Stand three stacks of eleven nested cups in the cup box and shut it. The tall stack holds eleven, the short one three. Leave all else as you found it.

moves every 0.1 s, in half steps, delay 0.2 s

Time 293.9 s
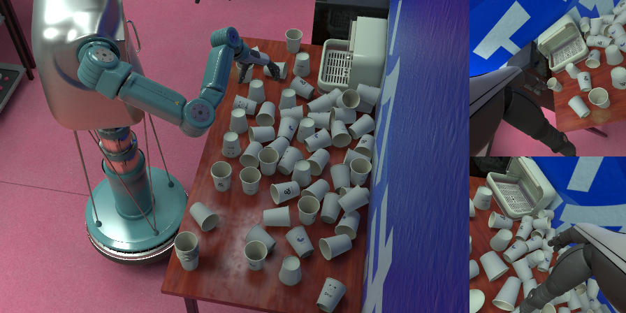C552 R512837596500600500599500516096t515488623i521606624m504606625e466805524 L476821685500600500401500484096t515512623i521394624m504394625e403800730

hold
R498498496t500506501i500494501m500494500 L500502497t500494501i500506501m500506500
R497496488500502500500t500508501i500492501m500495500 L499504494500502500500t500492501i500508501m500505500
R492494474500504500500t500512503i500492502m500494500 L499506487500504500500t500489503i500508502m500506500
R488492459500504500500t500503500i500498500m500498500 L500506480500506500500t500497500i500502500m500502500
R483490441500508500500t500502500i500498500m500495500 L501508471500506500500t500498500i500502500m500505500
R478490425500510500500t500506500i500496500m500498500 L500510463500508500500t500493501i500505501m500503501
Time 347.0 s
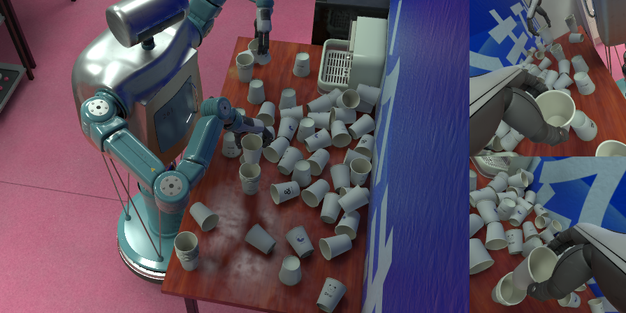C552 R505849535500600500599500516059t516510624i521583626m504584625e451811465 L515851653482597487482509598059t515492625i521418626m504419626e510745653

R497524498 L470522548505492538500i500503500m500501500
R501528498 L466528547505492538500
R500530500 L468536538502494531500
R500524500 L473538530502496521500
R500514500 L484526516502498511500
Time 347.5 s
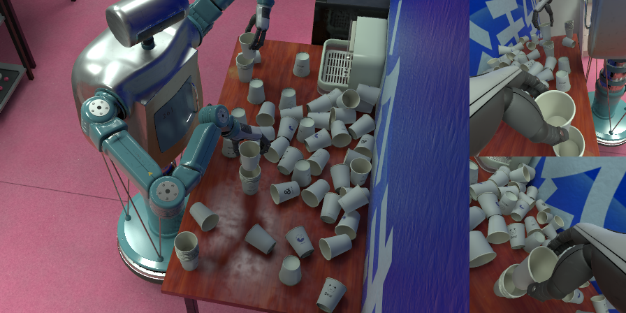C552 R504855533500600500599500516059t516510624i521583626m504584625e448814463 L507855666450586487473498596058t515492625i521419626m504419626e519758655

hold
L500500500502500501500
hold
hold
hold
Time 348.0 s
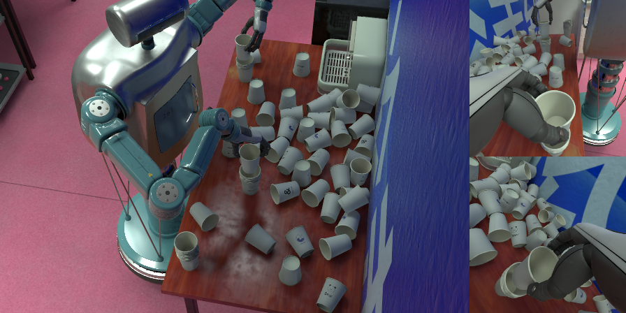C552 R504857533500600500599500516059t516510624i521583626m504584625e447816463 L504860669444582487472495596057t515492625i521419626m504420626e521765659

hold
L501500498
hold
Lt501497500m500501500
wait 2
R500516500 L502512501
R500532500 L502528501
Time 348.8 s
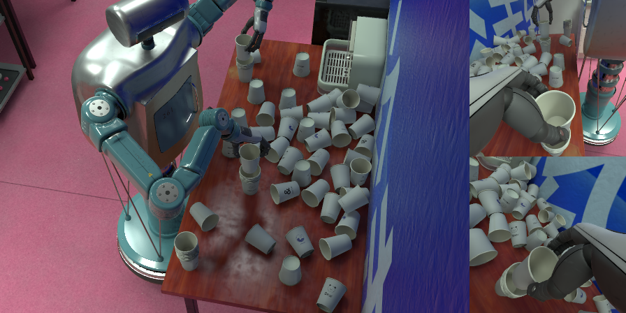C552 R504857533500600500599500516059t516510624i521583626m504584625e447816463 L504860669444582487472495596057t515491625i521419626m504420626e521765659

R500548500 L500542500
R500556500 L500548500
R500556500 L500546500
R500548500 L500540500
R500536500 L500530500
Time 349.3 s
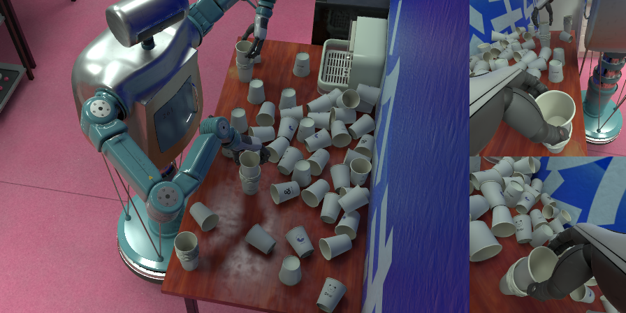C552 R504868533500600500599500516059t516510624i521583626m504584625e446821463 L504869669444582487472495596057t515491625i521419626m504420626e520770663

R500524500 L500520500501500498500
R500512500 L500510500
hold
hold
Rm500499500 Lt500498500
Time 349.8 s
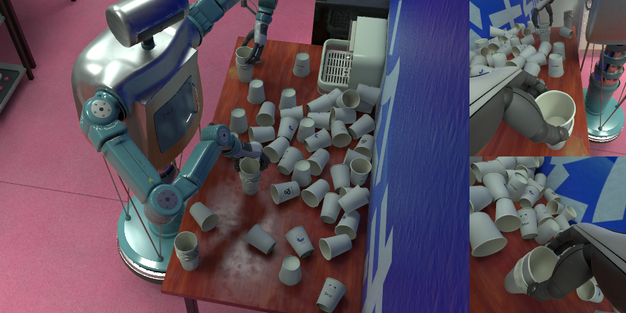C552 R504875533500600500599500516059t516510624i521583626m504584625e444825464 L504875669444582488472495596056t515491624i521419626m504420626e520775666

Rt500501500i500499500 Lt500499500i500501500
Rt500499500i500501500m500501500 Lt500501500i500499500m500499500
Rt500498500i500502500m500502500 Lt500502500i500498500m500498500
Rt500497500i500502500m500503500 Lt500502500i500497500m500497500
Rt500497500i500503500m500504500 Lt500503500i500497500m500497500
Rt500494500i500506500m500506500 Lt500506500i500493500m500493500
Rt500490500i500510500m500510500 Lt500510500i500488500m500487500
Rt500492500 Lt500507500i500490500m500489500
hold
